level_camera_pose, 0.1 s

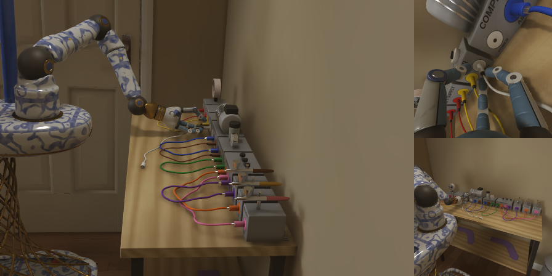R 11 624 1784, 94 32 12, -32 95 -3, 23, tips 0 -32 147, 12 6 147, -12 7 147. Base. Camera 660, 2 35 94, 100 -6 0
R503656696594532512468595497023t500500500i500500500m500500500 B500500500

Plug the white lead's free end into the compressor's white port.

R503656696593536511464593496023
